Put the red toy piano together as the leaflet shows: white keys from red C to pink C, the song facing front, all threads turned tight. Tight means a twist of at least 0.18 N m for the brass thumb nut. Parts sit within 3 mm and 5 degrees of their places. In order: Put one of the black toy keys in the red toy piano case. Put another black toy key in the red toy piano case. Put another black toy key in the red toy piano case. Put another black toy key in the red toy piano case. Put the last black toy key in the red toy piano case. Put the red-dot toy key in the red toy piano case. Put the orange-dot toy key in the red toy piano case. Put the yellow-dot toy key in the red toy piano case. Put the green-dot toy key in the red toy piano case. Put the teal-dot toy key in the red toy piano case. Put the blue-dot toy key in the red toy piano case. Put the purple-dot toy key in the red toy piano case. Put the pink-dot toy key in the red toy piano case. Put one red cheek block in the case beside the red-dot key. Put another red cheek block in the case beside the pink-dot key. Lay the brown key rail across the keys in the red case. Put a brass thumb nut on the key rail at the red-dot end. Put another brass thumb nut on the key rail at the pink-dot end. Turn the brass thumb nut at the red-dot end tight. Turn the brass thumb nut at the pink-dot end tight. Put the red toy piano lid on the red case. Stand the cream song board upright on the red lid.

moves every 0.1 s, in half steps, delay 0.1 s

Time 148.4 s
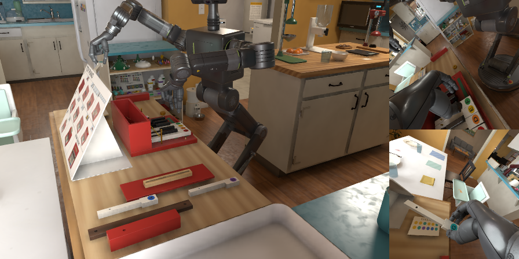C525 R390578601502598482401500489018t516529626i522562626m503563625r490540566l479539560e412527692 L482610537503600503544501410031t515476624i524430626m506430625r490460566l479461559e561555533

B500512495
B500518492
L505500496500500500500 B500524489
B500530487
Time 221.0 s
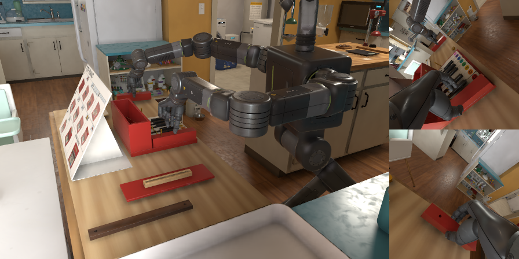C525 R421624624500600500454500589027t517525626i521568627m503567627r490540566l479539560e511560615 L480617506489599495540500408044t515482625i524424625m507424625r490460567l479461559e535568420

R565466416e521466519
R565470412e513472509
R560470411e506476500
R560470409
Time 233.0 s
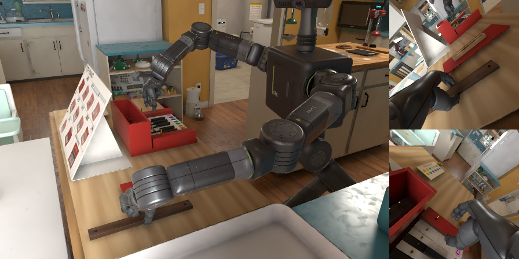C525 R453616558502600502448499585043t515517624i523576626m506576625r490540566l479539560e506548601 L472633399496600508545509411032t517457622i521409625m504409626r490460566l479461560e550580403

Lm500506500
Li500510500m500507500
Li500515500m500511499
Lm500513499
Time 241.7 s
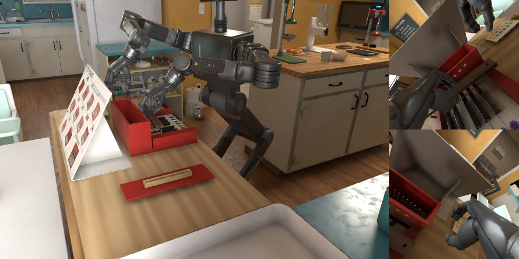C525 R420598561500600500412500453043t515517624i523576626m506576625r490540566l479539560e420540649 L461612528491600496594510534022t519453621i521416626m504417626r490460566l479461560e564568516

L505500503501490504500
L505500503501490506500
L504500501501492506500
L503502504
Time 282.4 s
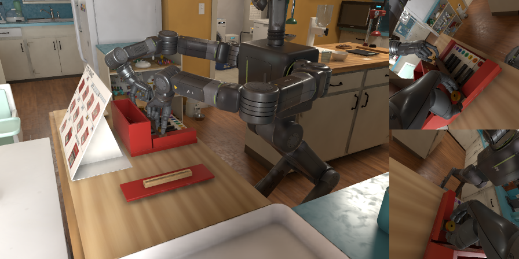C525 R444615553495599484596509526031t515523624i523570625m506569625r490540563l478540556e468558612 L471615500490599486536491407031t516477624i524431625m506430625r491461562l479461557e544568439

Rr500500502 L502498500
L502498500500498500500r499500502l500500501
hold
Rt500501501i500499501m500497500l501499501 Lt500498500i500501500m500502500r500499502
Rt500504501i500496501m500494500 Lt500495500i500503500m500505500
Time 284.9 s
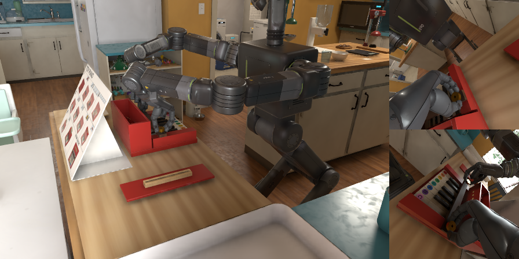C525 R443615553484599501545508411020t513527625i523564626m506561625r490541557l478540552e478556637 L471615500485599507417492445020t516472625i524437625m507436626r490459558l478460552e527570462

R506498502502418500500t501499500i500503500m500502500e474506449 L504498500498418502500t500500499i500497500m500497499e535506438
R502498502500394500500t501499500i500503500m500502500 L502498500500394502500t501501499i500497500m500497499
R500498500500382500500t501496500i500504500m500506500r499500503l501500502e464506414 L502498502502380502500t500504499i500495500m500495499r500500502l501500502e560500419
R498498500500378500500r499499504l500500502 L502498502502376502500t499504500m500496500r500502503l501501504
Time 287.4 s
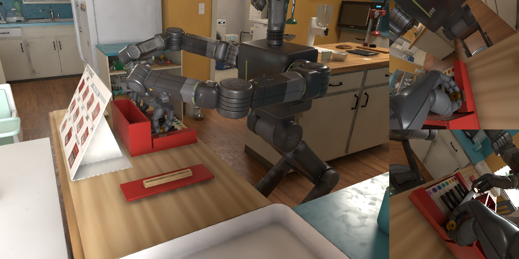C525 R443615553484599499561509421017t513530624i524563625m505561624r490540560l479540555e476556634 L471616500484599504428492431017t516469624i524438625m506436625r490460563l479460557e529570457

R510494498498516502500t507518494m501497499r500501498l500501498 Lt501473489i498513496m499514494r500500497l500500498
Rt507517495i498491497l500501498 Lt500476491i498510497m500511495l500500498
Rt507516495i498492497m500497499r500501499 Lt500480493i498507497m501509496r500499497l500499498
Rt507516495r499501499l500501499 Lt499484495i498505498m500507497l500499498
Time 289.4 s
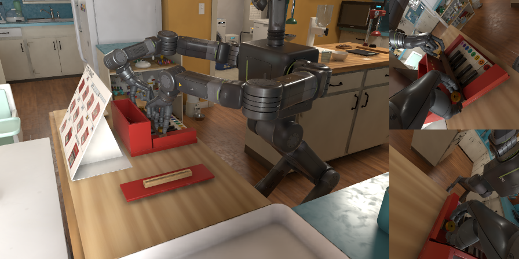C525 R444615553498599484593508537031t515523624i524569625m506570625r490539564l478540559e468557608 L471615501491599486547491412032t515476624i523430626m507430626r490460566l479461559e545565437

Rr500501501
Rt500501500i500498500m500498500 Lt500499501i500504500m500503500
Rt500504500i500495500m500495500 Lt500496501i500506500m500506500
R502498500500504500500 L502498500500504500500t500495500i500507500
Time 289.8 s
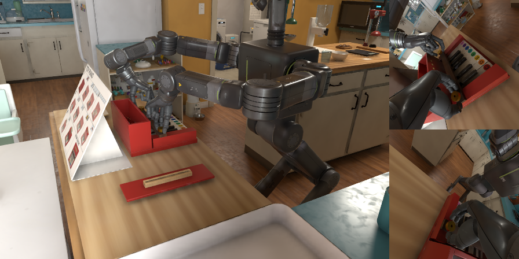C525 R444615553497599484592509537030t515524624i524569625m506569625r490540566l479539560e468557608 L471615501491599486547491412031t515476624i523431626m507430626r490460566l479461560e545565437

R502498500500524500500t500504500i500495500m500495500 L502498500500524500500t499493500m500503500
R504498500500550500500t500502500i500499500m500499500 L504498498500550500500t500491497i500505498m499505498r500500499l500499499
R506498500500574500500t502516496i499493498m500494497r500500498l500501498e508500548 L504498496500574500500t502480493i499511496m499510495r500500497l501499498e475522523
R506498500500588500500t503529489i498487495m499488494r500500497l500500497 L504498496500588500500t502475490i498514495m499513494l501499497
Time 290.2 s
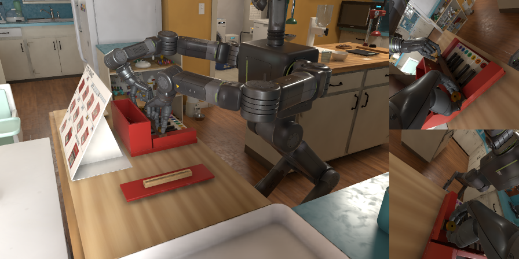C525 R444615553494599485597509521022t515527624i524564626m506564625r490540566l479539560e468558611 L471615501489599487532491406021t516471625i524436626m506435626r490460566l478461559e544567438

R506496500500594500500t505534485i497484493m499486493r500500497l501500497 L504496498500596500500t502472489i497515495m500515494r500500497
R508496498498596500500t506536483i497483493m499486494r500500497l501500497e521496569 L504496498500596500500t501469486i497517494m500516493r500500497l500500498
R508494496498596502500t507539480i497481492m500485492r500500497e529490573 L504496498500596500500t501468486i497518494m500517493r500500497l500500498
R508494496498594502500t507537482i497482493m500486493r500500497l500500498e529492565 L504496496498596500500t501470487i498516494m499516493r500500497l500500498
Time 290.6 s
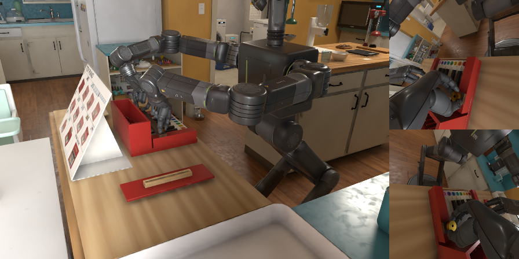C525 R443616553487599492591509459017t513530623i523562624m506561623r490540562l479539556e472558624 L471615500484599496470491405017t517469624i524438625m506436625r490460562l479460556e537571447

R508494496498586500500t507534484i497483494m499487494r500500497l500500498e527494555 L504496498498588500500t500473489i498513495m499514494r500500497l500499498
R508494496498572500500t506530487i498486495m499489495l500500498e522492541 L504496498498574500500t499478492i498510497m499511496l500499498
R508494496500546500500t506525490i498488496m500491496r500501497l500501498 L504496500500546500500t498482494i498507498m500508497r500499498l500499498
Rt505522492i498489496m500493497l500501498 L504496500t498485495i498505498m501507497l500499498
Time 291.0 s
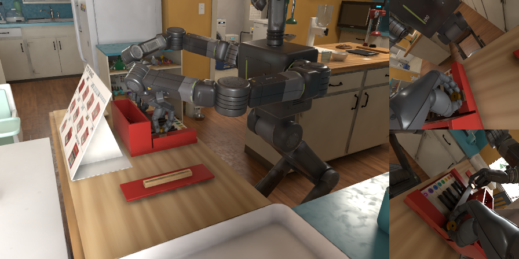C525 R443615553484599500552509415017t513530623i524562625m505561623r491540559l479539554e477556636 L471615500485599506421491439016t517469624i525440625m506437625r491460559l479459553e528570459

Rt505520493i498491497m500494497 Lt497488497i498504499m501505498r499499498
Rt504519494m500494498r499501499l500501499 Lt497490497i499503499m500504498r499499499l500499499
Lt498489497i499504499m500506498
Rt503511497i499495499m500497499r500501500 Lt499493498i500502499m500503499
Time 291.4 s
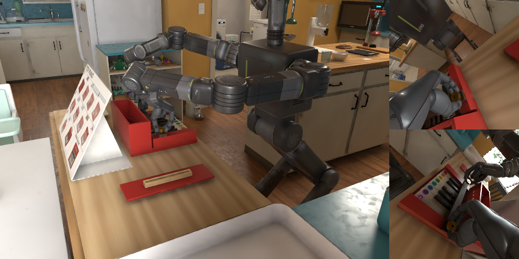C525 R443615553484599502544509411018t514529624i523562625m506561624r490541556l478541551e478555637 L471615500486599507417492445018t515470624i524439625m506436625r490458557l478458551e527569461

Rt500501500i500499500m500499500r501499500l500499500 Lt500499500i500501500m500501500
R508496500500482502500t500499500i500501500m500501500 L504496502498484502500t500501500i500499500m500499500r500501500l500501500
R508496502500452502500i500502500m500502500 L504496502498454502500t500501500i500498500m500498500
R504498502500420502500t501499500i500503500m500502500 L504498502500420500500t500501500i500497500m500497500e535506440
R502498500502394500500t501499499i500503500m500502499e467504427 L502500502500394500500t500502500i500497500m500497500
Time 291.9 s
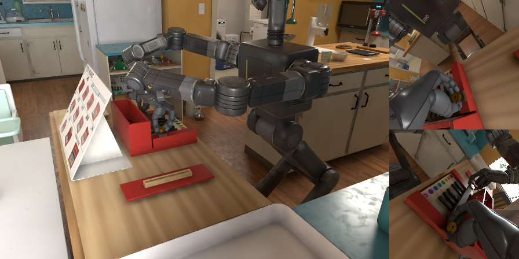C525 R444615553483599498562509422023t513526624i523564625m506564624r491540557l478540551e477556635 L471615500484599503430490430023t515473625i524437625m506434625r490459557l478459551e529570458

R500496500502380500500t500497499i500503500m500504499 L502500502500382500500t500504500i500494500m500496500r500500503l501501502
R500496500500378500500m500502500 L502498502502380502500r500501504l501503503
R500498502500386500500e476502413 L502498502502384502500t500502500r500500507l501501505e551480442
R498498502502396500500i500501500m500501501r500500502l501500502 L502496504502396502500r500500505l500501503
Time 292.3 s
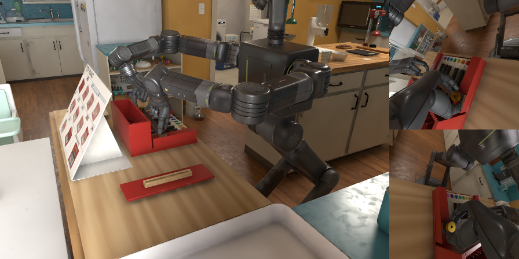C525 R444615553490599486599509491029t514523623i523567625m506567624r491540557l478540551e470558620 L471615500487599490502490400031t515477625i524431625m506430625r490460560l478461554e539570444

R498496502502420500500t501500501i500501500m500502501r499501505l501499503 L502496504502420502500t500499500l501501503
R500496500502456500500i500502500r499500504l501499506 L502496502502456502500r500500502l500500502
Rt501501501m500502501 Lr500500502l501500502
Rr500500502
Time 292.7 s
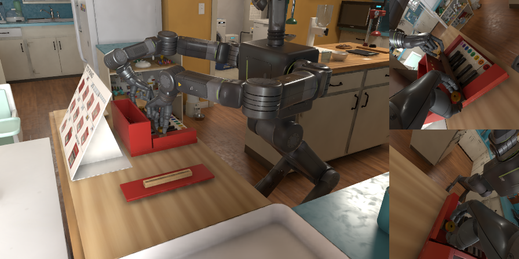C525 R444615553497599484593509537031t514523624i523569625m506568625r490541561l479539556e468558609 L471615501492599486547491412031t515476625i524430625m506430626r490460565l479461558e545564438

Rr500500502l500500502 Ll500500501
Rt500502500m500498500r500500504l500500502 Lt500497500i500501500m500502500l500500501
R502498500t500505500i500496500m500495500l500500502 Lt500494500i500505500m500505500
R502498500500502500500m500495500 L502498500500502500500t500494500m500505500
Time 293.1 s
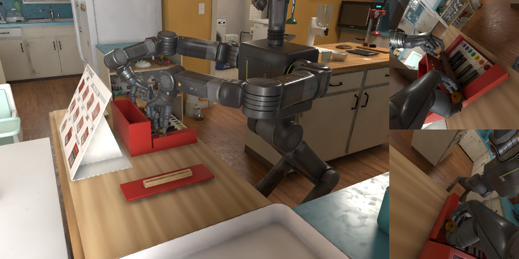C525 R444615553497599484593509537029t515525624i523569625m506568625r490540564l479539559e468558609 L471615501492599486547491412029t515474625i524431625m506431626r490460566l479461559e545564438

R504498500500522500500t500504500m500495500r500500501e502494510 L502500500500522500500t500495500i500505500m500506500
R504498500500546500500t500499500i500496500 L504500498498548500500t500495499i499502500m500503499
R506498500500570502500 L504498498498572500500t501479492i498509497m500509495r500500498l500499498
R506498500500586500500t502509498i500499500m500497499l500500499 L506498498500586500500t503467485i497515494m499515492r500500497l501500497e465522534
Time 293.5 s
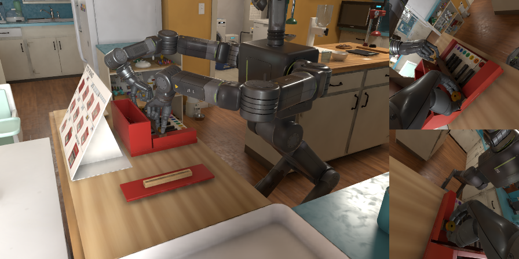C525 R444615553494599485598509517022t514526625i523564625m506562625r490540566l479539560e468557611 L471615500489599487527491404020t516470625i524435626m506435626r490460566l479461559e544566439

R506496500500594500500t503524493i499493498m500491496r500500498l500500498 L506498498500594500500t502472488i498514495m499514494r500500497l501499497
R506496498498598500500t505536485i498486494m499485492r500500497l501500497e521496569 L506496498500598500500t502469487i498515495m500515494r500500497l501499497
R508496498498596500500t506538483i498483493m499482491r500500497 L504496498500598500500t502469486i498516494r500500497
R508496498498596500500t505536484r500500497l501501497 L504496498500596500500t502470487i498515495r500500497l500500498
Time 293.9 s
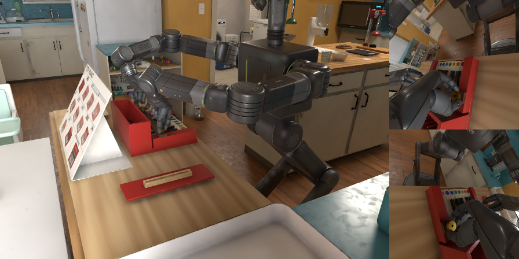C525 R443616553486599492588509453017t514530624i523563624m506561624r490540564l479539557e472557624 L471615500484599497464491407017t516468624i524437625m506436625r490460562l479460555e537570446

R508494498500588500500t505534486i498485495m499484493r500500497e527492557 L506496498500588500500t502473489i498512496m499513495r500500497l500500498e453490570
R508494498500574500500t506531487i497488496m498486494r500500497l500500498e524490545 L506496498498576500500t501476491i498511497m499511496l500500498
R508494498500548502500t507527490i497491497m499488495r500500497l500500498e515492525 L506496498498550500500t501478492i498509497m499509496r500499497l500499498
Rt506521493i498494498m500490496l500500498e506494510 Lt500481493i499507498m500508497
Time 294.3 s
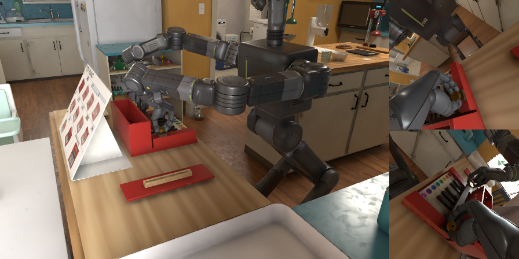C525 R443615553484599501549509413017t512529624i524562624m506561625r490540560l479540555e477556636 L471615500485599507419492442017t516469624i524437625m506437625r490460559l479460553e528569459

Rt505517495i499495499m500492497r500501497l500501498 Lt500483494i499506498m500506497l500499499
Rt504514496i499496499m500493497l500501498 Lt500483495m500506498r500499499l500499499
R508496498500498500500t504513497m500494498 Lt500481494
Rt504512497r499501499l500501499 Lt500478493i499508498m500508497r499498499
Rt504515496i499495498m499493497 Lt500477492
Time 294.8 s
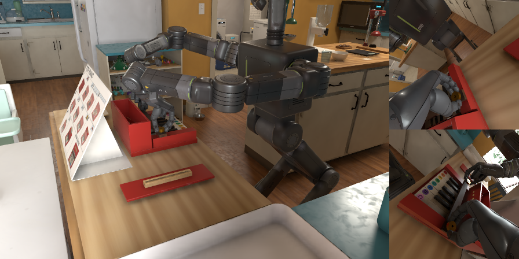C525 R443615553484599501544509411019t514528624i523563625m506561625r490541557l479541552e478555637 L471615500485599508416492446018t516470624i523437625m506437625r490458556l478458551e527569461

Rt502510498i500497499m500496498r500501500 Lt500486496i499505499m500505498
Rt500502500i500499500m500499500r501500500 Lt500498500i500501500m500501500r501501500
R508496500500484500500t500499500i500501500m501501500r501499500l500499500 L506496500498486500500t500501500i500499500m500499500
R506496502502454502500t500499500i500502500m500502500 L506498500498456500500t500501500i500498500m500498500
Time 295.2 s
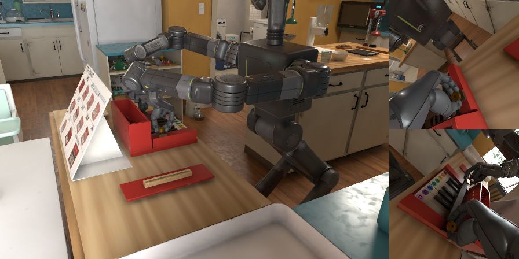C525 R444615553484599501544508411020t513527625i523563625m506561625r490542557l478541551e478555637 L471615500485599508416492446019t515471625i524437625m506437625r490458556l478458551e527569461

R504498502502422502500t501499499i500503500m500502499 L504498500498422502500t500501500i500497500m500497500
R502498502502396500500t501498499i500504500m500502499e467508429 L502498500498396502500t501501499i500497500m500497500e552506422
R500498500500382498500t501496500i500505501m500506500r500499502l501500502 L502498502500380502500t501503499i500496500m500496500r500501502l500501502
R498498500500378500500r499501505l501499505e468502405 L502498502500376502500r499501506l500501503e561488425
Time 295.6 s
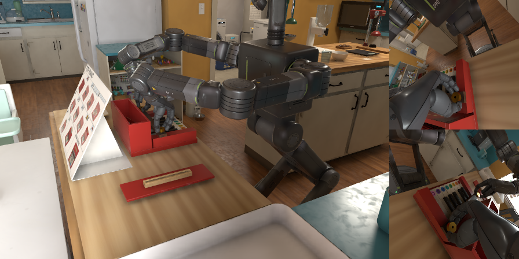C525 R444615553484599494580509441025t514525624i523566625m506564625r491541557l478541551e474557629 L471615500483599498449490414025t515474625i524435625m506434625r491458556l478458551e533570451

R498498502500384500500t501499500r499500505 L500498504502382502500t500502500i500497500l501503504
R500496504502394500500t500501500 L500496504502394502500m501499500l501501505
R500496502502416500500r500500502l500500502e489496438 L500496504502416502500r500500502l500500503e529464475
R500498500502452502500t500501500r500500502 L502496502502452502500r500500502l500500503
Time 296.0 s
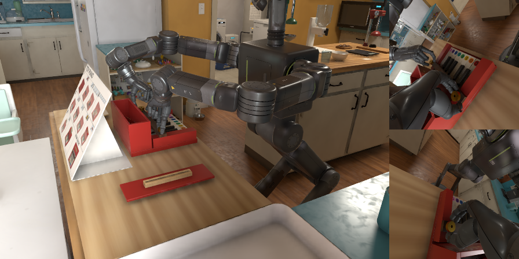C525 R444615553494599484598509516032t515523624i523569626m506570625r490540562l479540556e468558613 L471615500490599487527490404031t515477624i524431625m506431625r490459562l479461556e543567439

R500498500502482502500r500500502l500500502 Lr500500502
Rr500500502l500500502 Lr500500502
Rr500500502 Lr500500502l501500501
Rt500501500i500498500m500499500r500500502l500500501 Lt500499500m500501500
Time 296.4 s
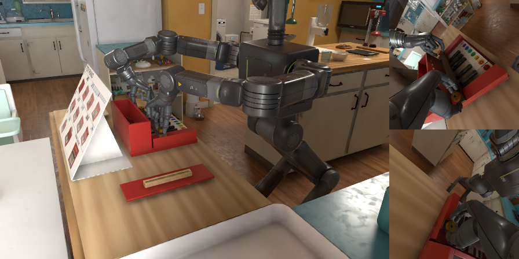C525 R444615553497599484592509537031t515523624i523569626m506570625r490540564l479539558e468557609 L471615501492599486547491412031t515477624i524430625m507430625r490459564l478461558e545563438

Rt500505500i500494500m500495500 Lt500495500i500504500m500505500l500500501
R502498500500502500500t500505500
R502498500500520500500t500505500i500495500m500495500 L502498498500518502500t499496500i500504500m500505500
R504498500500544500500t500503499i500498499m500499499 L504498498500544500500t499496500i500504500m499500500
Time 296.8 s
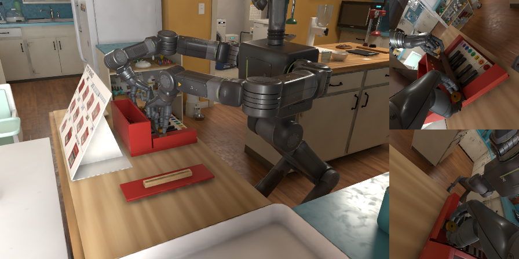C525 R444615553497599484593509537024t515526625i523565626m506566625r490540566l478539559e468557609 L471615501492599486547491412025t516473624i524433625m507433625r490459566l478461559e545563438

R506498500500568500500t502520493i499490496m500492496r500500498l501500499e508502544 L504498498500570500500t500495499i500502500m500503499
R506498498500584500500t505535485i498483493m499485493r500500497l501500497 L504498498498586500500t502480493i499509497m499511495r500500498l501500498
R506496498500594500500t508541480i497480492m499483492e519500569 L504498496500594500500t503469487i498515495m499517493r500500497
R508494500498596500500t509540480m499486493r500500497l501500497 L504496498500596500500t502474489i498513495m499514494l501500497
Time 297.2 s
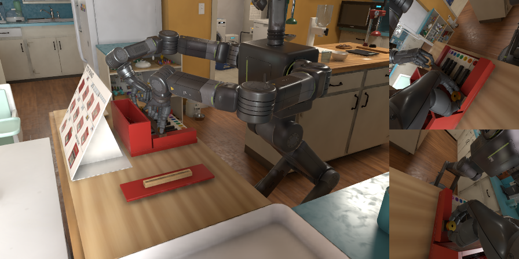C525 R443616553491599487600509495017t512529623i524562625m506561623r490540564l479539558e469558616 L471615500486599490506491401019t516469624i524436625m506435625r490459565l479461559e541568441

R508494500498598502500t510539481i496479492m499486493r500500497e527494573 L506496498500596500500t502474489i498514495m500514494r500500497e449500562
R508494498498598502500t510536483i497480493m499487494l500500498e529490567 L506496498500598500500t502473489r500500497l501500497
R510494498498588500500t509532486i498483494m500489495r500500497l500500498e529490559 L506496498498590500500t502470487i497514495m501515494
R508494496498578500500t508527490i498485495m501492497l500500498e524494547 L504496498498578500500t502469486i497514495m500515493r500500497l500500498
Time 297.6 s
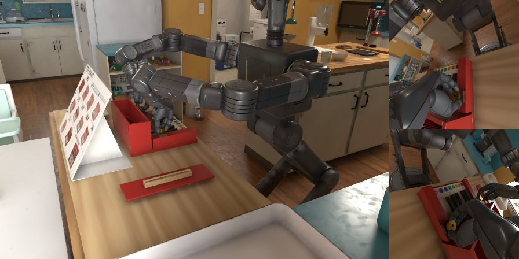C525 R443616553484599496575509434016t512530623i523563625m505560623r490540561l479540555e474557631 L471615500484599501443491418017t516469624i524437625m505437625r490460561l479461556e532570452

R510494498500552500500t508522493i498488496m501494498r500501497l500501498e515496527 L506496498498552500500t501471487i498513495m500513494l500500498
R510494498500524500500t508517495i498490497m501496499l500501498e507498512 Lt501474489i498511496m500512495r500499497l500499498
Rt507514497i499492498m500497499e502496502 Lt500476490i498510496m500511495l500499498
Rt507511497i499494498m500499499r499501499l500501499 Lt500477491i498509497m500510496
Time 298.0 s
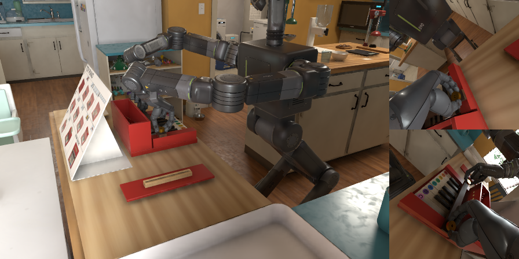C525 R443615553484599501545509411017t513529624i524562625m506561624r490541558l479540552e478556637 L471615500485599507417492445017t516469624i524438624m506437625r490460558l479460553e527568461

Rt506511497 Lr500499499l500499499
Rt504508499i499496499m500499500r500501499 Lt500484495i499505498m500506497
Rt500502500i500499500m500499500r501500500 Lt500496499i500501499m500502499
R508496500500488502500t499500500i500501500m500501500r501499501l500499500 L506496500500490502500t500501500i500499500m500499500r500501501l500501501
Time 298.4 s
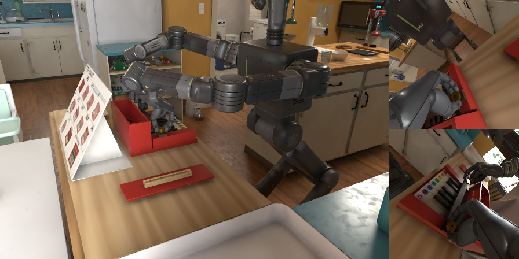C525 R443615553484599501544508411019t514528624i524563625m506561624r490542557l478541551e478555637 L471616500485599507417491446018t515470624i523438624m506437625r490458557l478459551e527568461

R506498502502458502500t500499500i500502500 L506496500500460502500i500498500m500499500
R504498502502424500500i500503500m500502500 L504496500498426502500t500500499i500497500m500498500
R502498502502398500500t501498500i500503500m500502500e465510430 L502498500498398500500t501500499i500497500m500497500e547506428
R500498500500384500500t501496499i500505500m500505500r499500502l501500502 L500498502500382502500t501502499i500497500m500496500
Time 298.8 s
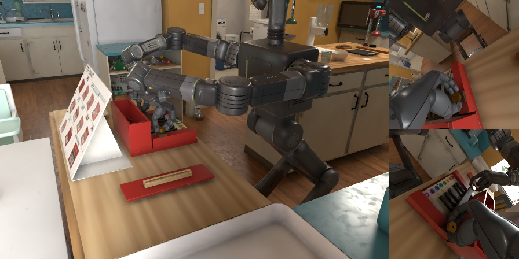C525 R444615553483599498566509425023t513526625i524565625m506563625r491541558l478540551e476557633 L471615500484599502433491427023t515474624i523436624m506435625r490459558l478460552e530570456

R500498500500378500500m500505500r499499504l501499503e468502407 L502498502502376502500t501502500i500499500e561490423
R500498502500382500500t501499500l500499503 L502496504502380502500t500503500i500499500m500498500r500500502l501500502
R498496502502394500500r500498503l500499505 L502496504502392502500t499502501i500498501
R498496502502412500500m501501501r500500502e487496435 L500496504502412504500t499501501m500499500l500500502e529464475
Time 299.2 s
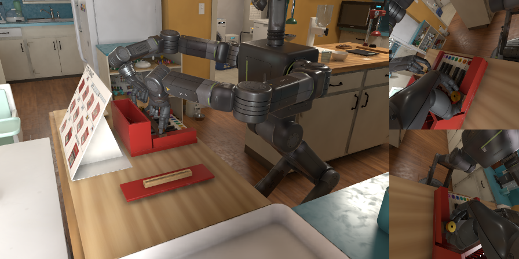C525 R444615553491599486600509497032t514522624i524569625m506569625r490540561l479540554e469558617 L471615500487599489507490401028t516475623i523433624m506431625r490459558l478460553e541568441

R500496500502448500500t500501500r500500502l500500504 L500498502502448502500i500498501r499500504l500500502
R502498500502480502500r500500502 L502498500
Rr500500502 Lr500500504l500500502
R502498500 L502498500500500502500l500500502
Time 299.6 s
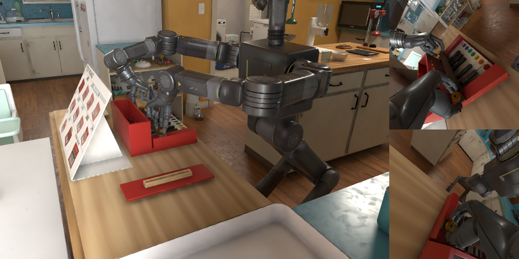C525 R444615553497599484593509537031t515523624i524570625m507570626r490539564l478539559e468557609 L471615501492599486547491412031t515476624i523431625m506431625r490460562l478460556e545563438

R502496500500500500500r500501501l501500500 Lr500500502
Rr500501501 Lr500500502l500500502
Rt500501500i500499500m500499500 Lt500499500l501501502
Rt500505500i500495500m500494500 Lt500495500i500504500m500504500
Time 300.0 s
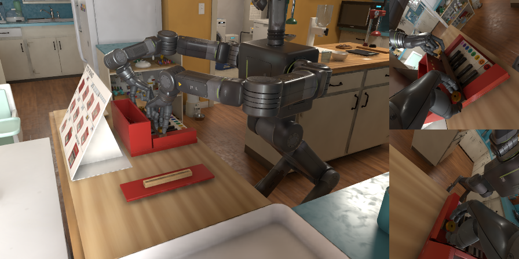C525 R444615553497599484592509537031t515523624i524570625m507570626r490540566l479539559e468557609 L471615501491599486547491412031t515476624i523431625m506430625r490460566l478460558e545563438

R502498500500502500500t500505500 Lt500495500
R502498500500518500500t500505500i500495500m500494500 L504498498500518500500t500495500i500505500m500504500
R504498500500542500500t500502500i500499500m500499500 L504498498500542500500t500496500i500504500m500504500
R506498500500566500500t502514496i499494498m499494497r500500499l500500499e508500542 L504498498500566498500t500496499i500502500m500502500
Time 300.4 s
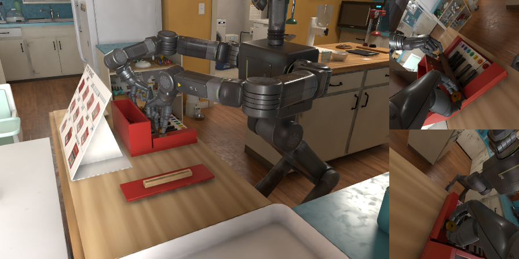C525 R444615553496599484595509529022t514527625i524564626m507563626r490540566l479539559e468557609 L471615500490599486540491409022t515471624i524434626m506434625r490460566l479461559e545564438

R506498500500584500500t503527490i498488496m499488494r500500497l500500497 L506498498498584498500t502479493i499510497m500509496r500500498l500499498
R506496500500594500500t505533486i498485494m499486493 L506498496500594500500t504465484i497518493m499516492r500500497l500500497
R508496500500596500500t506533485i498484494r500500497l501500497e521498571 L504498498500596500500r500500497l501500497e454514552
R508494498500596502500t507533486i497483494m499486494r500500497l501501498e525494569 L504496498500596500500t501476490i498512496m500512495r500500497l501499498
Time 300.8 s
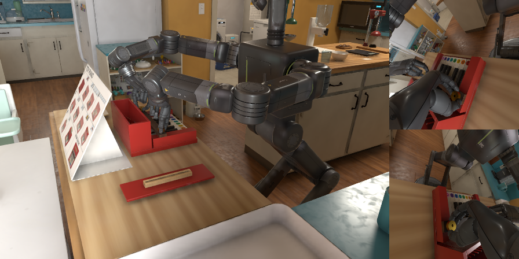C525 R443616553488599490596509472016t512530624i524562625m506561624r490540563l479539557e470558620 L471615500485599494483491402016t517467624i523437625m505435625r490460564l479461557e540569443

R508494498498598502500t508531487i497485495m500487495l501501498e527492567 L504496498500598500500t500473488i498514495m501514494r500500497l501499498
R508494498498590500500t509528489i497486496m500489496r500500497l500500498e529492561 L504496498500590500500t500470486i498515494m501515493r500500497l500500498
R508496498498578500500t508524492i498489497m500492497l500500498e524492547 L504496498498580500500t500470486r500500497l500500498
R508496498500554500500t508519494i498492497m500494497r500501497l500500498 L504496500498556502500t500472487i499512495m499513494r500500497l500500498
